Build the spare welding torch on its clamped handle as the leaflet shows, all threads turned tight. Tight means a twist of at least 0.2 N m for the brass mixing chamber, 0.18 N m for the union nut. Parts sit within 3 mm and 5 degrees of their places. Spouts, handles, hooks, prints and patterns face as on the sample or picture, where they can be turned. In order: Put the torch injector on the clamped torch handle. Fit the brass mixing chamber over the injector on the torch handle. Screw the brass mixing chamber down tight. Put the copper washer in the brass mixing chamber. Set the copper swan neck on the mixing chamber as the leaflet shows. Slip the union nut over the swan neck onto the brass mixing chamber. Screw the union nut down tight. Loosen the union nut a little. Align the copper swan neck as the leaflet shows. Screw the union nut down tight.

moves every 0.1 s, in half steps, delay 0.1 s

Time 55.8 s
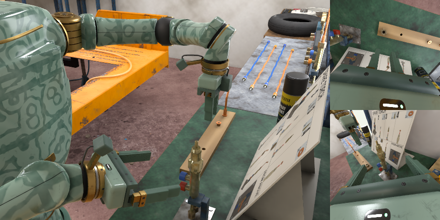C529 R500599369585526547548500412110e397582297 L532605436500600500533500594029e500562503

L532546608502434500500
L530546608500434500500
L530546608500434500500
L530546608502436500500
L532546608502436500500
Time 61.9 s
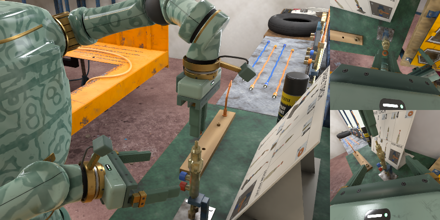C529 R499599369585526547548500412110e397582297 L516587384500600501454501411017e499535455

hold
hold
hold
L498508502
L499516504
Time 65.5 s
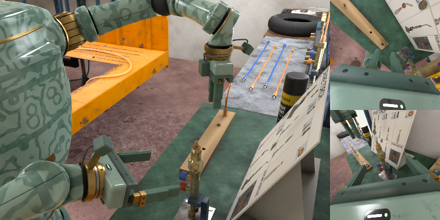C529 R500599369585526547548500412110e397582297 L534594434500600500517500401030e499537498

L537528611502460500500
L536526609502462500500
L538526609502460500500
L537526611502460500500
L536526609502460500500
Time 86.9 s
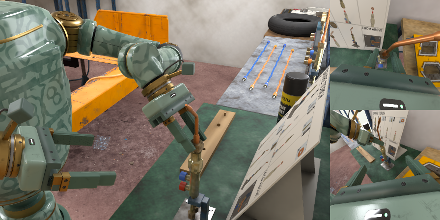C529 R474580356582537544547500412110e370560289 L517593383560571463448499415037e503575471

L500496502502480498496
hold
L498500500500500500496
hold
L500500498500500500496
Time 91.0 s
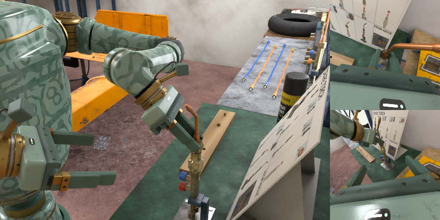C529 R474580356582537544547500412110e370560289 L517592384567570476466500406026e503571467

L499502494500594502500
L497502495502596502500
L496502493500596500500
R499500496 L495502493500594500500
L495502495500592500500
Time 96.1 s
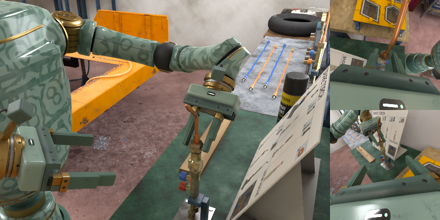C529 R474580356582537544547500412110e370560289 L515593382474572435407500537037e502577484

L504496499498400498500e495496544
L504496499500406498500
L504498501500406500500e506492470
L504498501500406500500e508498437
L505498503500402500500
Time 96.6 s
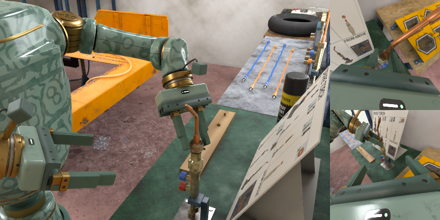C529 R474580356582537544547500412110e370560289 L516593382537571440415500448037e502576483

L503498504500402500500
L503496504502406500496
L501496504502440498500
L500496502502478498496
hold
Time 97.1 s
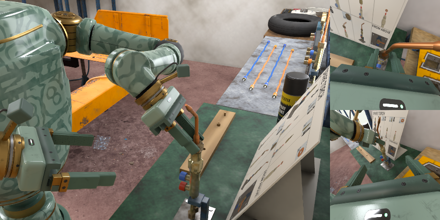C529 R474580356582537544547500412110e370560289 L517593383568570478469500405033e503570463

L498498500500500500496
hold
L498500498500500502496
hold
L498500498500506502500
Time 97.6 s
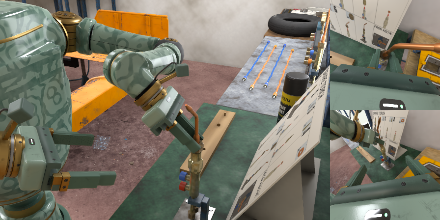C529 R474580356582537544547500412110e370560289 L517593384568570479471500404026e503569462

L497502496500540502506
L497502495500578502500
L497502495500594502500
L495502495502596502500e495510597
L495502495502594502500
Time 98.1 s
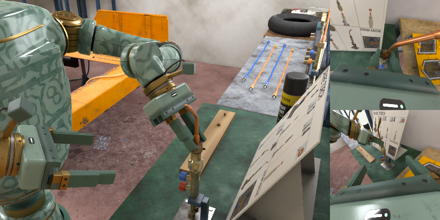C529 R474580357582537544547500412110e370560289 L517593383546570445423500436026e502576483

L495502495500594502500
L495502495500592500500
L493504495500600500500e500514469
L491504496500608502500
L489504496498608502500
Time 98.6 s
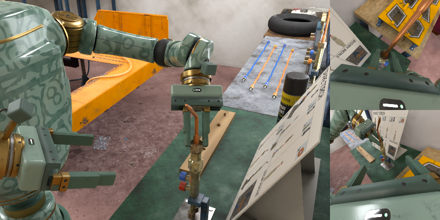C529 R474580356582537544547500412110e370560289 L515593383490571431401500515026e501577487

L489504498496596503500
L489502496496556501500
hold
hold
hold
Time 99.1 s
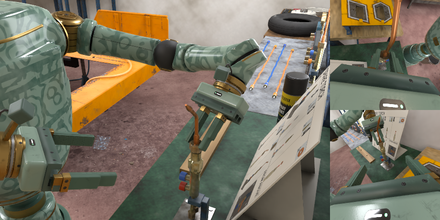C529 R474580356582537544547500412110e370560289 L515593383449571452431499573026e503572468

L491502498498514500500
L489502498498524500500
L491502498498516500500
hold
hold
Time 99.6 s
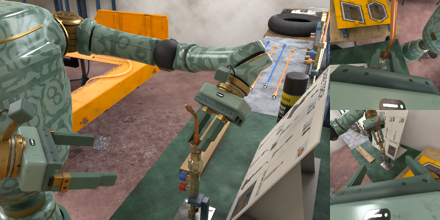C529 R474580356582537544547500412110e370560289 L515593383444571458439500579026e503570463

hold
L489504498498522500500
L488504500498540500500
L487504498498528500500
L489504498498510500500
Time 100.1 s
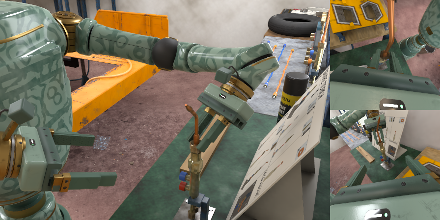C529 R474580356582537544547500412110e370560289 L515593383438571466452500588026e502567456

hold
hold
L489504498498498502511
L489504498498488502500
L493504495500460500500
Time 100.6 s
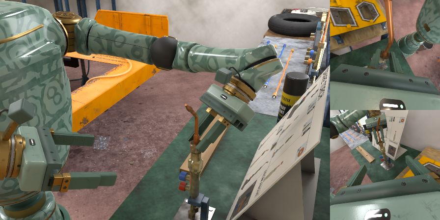C529 R474580356582537544547500412110e370560289 L514593383438571467453500588037e502568456

L505498497502428500500
L510498500500404500500
L510498500500390498500
L508496498500392498500
L504494499498398500500e492502563
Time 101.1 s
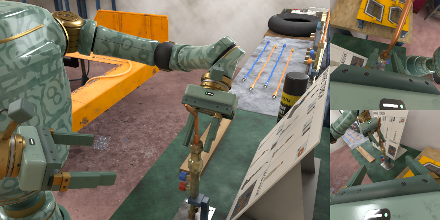C529 R474580356582537544547500412110e370560289 L515594382481572433404500528037e502577486

L504496499498404500500
L504498501500408500500
L504498501500406500500e505504454
L504498501500406500500
L503498504500410500496e506492409
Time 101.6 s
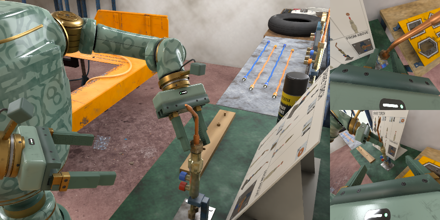C529 R474580356582537544547500412110e370560289 L516593382536571440414500449037e502576485

L503496504500440498500
L502498502500478498496
L500498502502496500500
L498500500502500502496
hold
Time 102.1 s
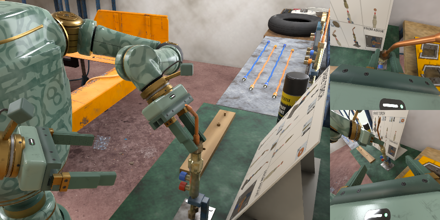C529 R474580356582537544547500412110e370560289 L517593383560570461445500417026e503575472

L498500498500500500496
hold
L498500498500502502500
L497500496500516502500
L497500496500532500500
L497500496500526500500
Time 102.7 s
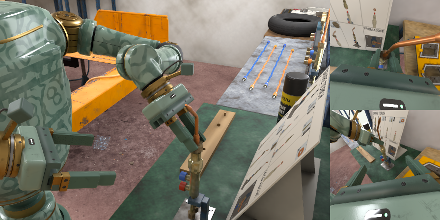C529 R474580356582537544547500412110e370560289 L517593383558570458441500419026e503575474

hold
hold
hold
L497502495500540502500
L495502495500580502500e494502571
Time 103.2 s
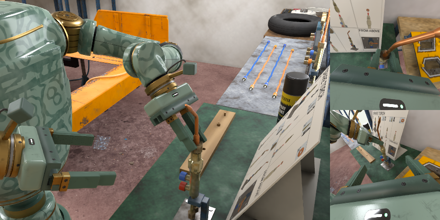C529 R474580356582537544547500412110e370560289 L517593383551571450430501429026e502577481

L495500497498568500500
L497500496498528500500
hold
hold
L497500496498506502500
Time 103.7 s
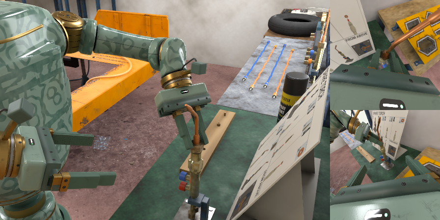C529 R474580356582537544547500412110e370560289 L516593383528571435408501461026e501577488

L497502496500540502500
L495502495500574502500
L495500497498564502500e496516493
L495500497498530502500
hold
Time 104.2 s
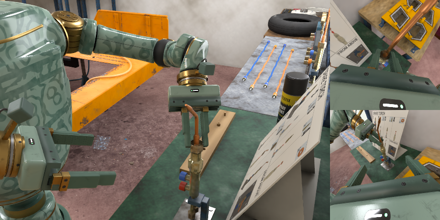C529 R474580356582537544547500412110e370560289 L516593382500571430400500501026e501578488

hold
L497500496498508500500
L495502497500546502500
L491502498500580502500
L491502498498562502500
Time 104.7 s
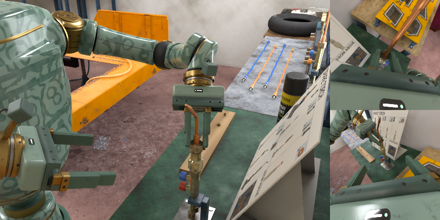C529 R474580356582537544547500412110e370560289 L515593382481571433404500527026e502577482

hold
L495502497498502500500
hold
hold
L492504500500542502500
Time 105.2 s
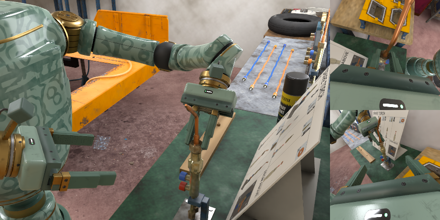C529 R474580356582537544547500412110e370560289 L515593383469571437410500544026e502577480

L490504500498576502500
L489502498498554500500
L491502498498518500500
hold
hold
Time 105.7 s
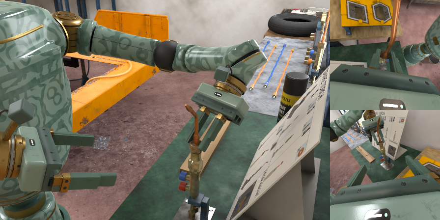C529 R474580356582537544547500412110e370560289 L515593383448571452432500574026e503572467

L491504498500514500500
L492504500500524500500
L491504498498516500500
hold
hold
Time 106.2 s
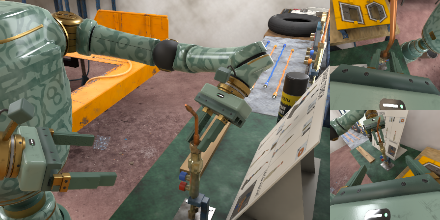C529 R474580356582537544547500412110e370560289 L515593383443571458440500580026e503570463

hold
L490504500500516500500
L490504500500528500500
L489502498500522500500
hold
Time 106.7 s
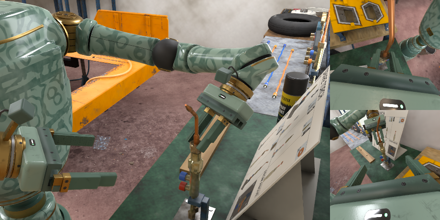C529 R474580356582537544547500412110e370560289 L515593383438571465451500587026e502567456

hold
hold
L491504498500496500511
L491504498500488500500
L495502497502458500500
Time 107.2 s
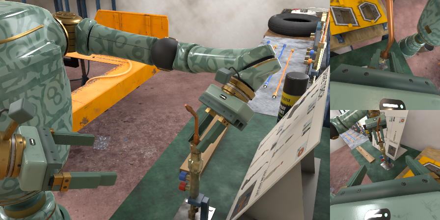C529 R474580356582537544547500412110e370560289 L514593383439571465450500587037e502569458

L506500499502424500500
L511500502500402500500
L510498500500390498500
L506496499500390498500e489514588
L504496499500398500500
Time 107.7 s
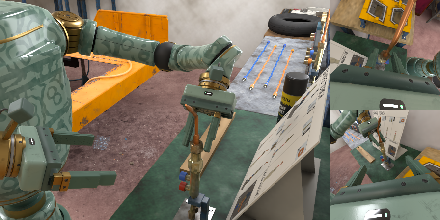C529 R474580356582537544547500412110e370560289 L515594382484572432403500523037e501578487

L504498499500404500500
L504498501500406500500e504496479
L505498503500406500500e500522441
L505500503500406500500
L505498503500410500496
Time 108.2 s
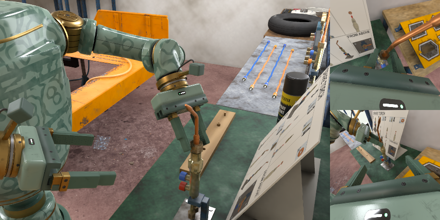C529 R474580356582537544547500412110e370560289 L516594382539571442417500445037e501578483

L503496504500444498500
L500498502502480498496
hold
L498498500502500500496
hold
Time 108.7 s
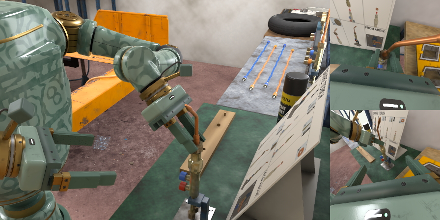C529 R474580356582537544547500412110e370560289 L517593383561570463448500415029e502576471

L498498498500500500496
hold
L498498498500508502500
L497500495500544502500
L497500495500574502500
L497498496500556500500
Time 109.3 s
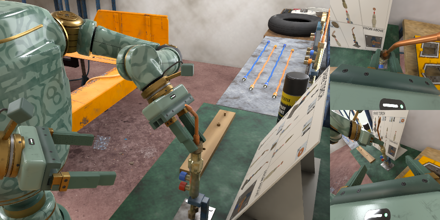C529 R474580356582537544547500412110e370560289 L517593383551571451430500428026e501579480

hold
hold
hold
L497500495500542502500
L495500495500582502500
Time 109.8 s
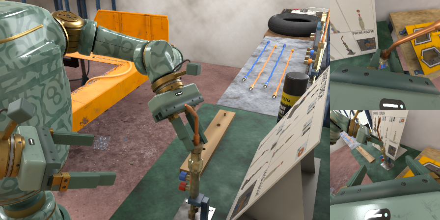C529 R474580356582537544547500412110e370560289 L517593383543571443420500440026e501579482

L495498495498566500500
L497498496498526500500
hold
hold
L497500495498540502500
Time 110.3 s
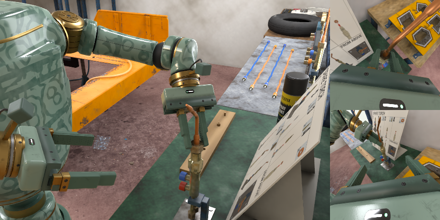C529 R474580356582537544547500412110e370560289 L516593383515571431402501480026e500579488

L493500495498580502500
L493500497498566500500
L495498497498528500500
hold
hold
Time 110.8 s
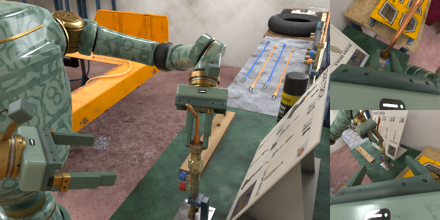C529 R474580356582537544547500412110e370560289 L515593383484571432403500522026e501579485

L493502497498546502500
L489502498498586502500
L491500498498562500500
L493500495498520500500
L493500497
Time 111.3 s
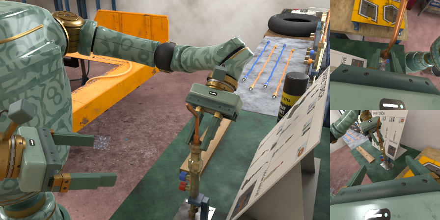C529 R474580356582537544547500412110e370560289 L515593383458571444420500560026e502575474

L493500497498502500500
hold
hold
L491500498498522500500
L489500498498540500500
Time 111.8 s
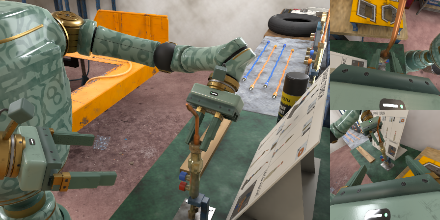C529 R474580356582537544547500412110e370560289 L515593383456571445422500562026e503575471

L491500498498530500500
hold
hold
L491500498
L491500498500502500500
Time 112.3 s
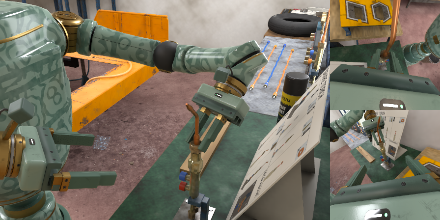C529 R474580356582537544547500412110e370560289 L515593383447571453433500575026e503573466

hold
hold
L489500498500524500500
L490500500498542500500
L489500498498532500500
hold
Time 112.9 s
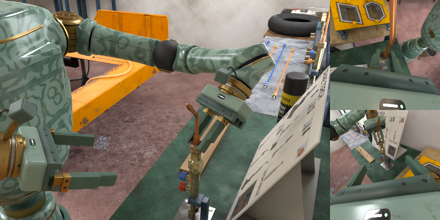C529 R474580356582537544547500412110e370560289 L515593383440571462447500585026e502569459

hold
hold
L489500498500498500511
L491500498500488500500
L495502497502456500500
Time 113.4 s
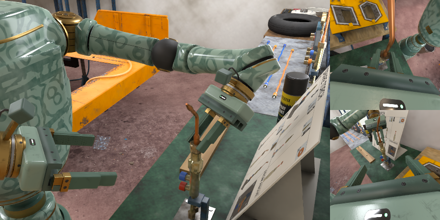C529 R474580356582537544547500412110e370560289 L515593383439571464450500586035e502568457

L506500499502424500500
L510500500500402500500
L510498500500390498500
L506496499500392498500e489514586
L504496499500400500500
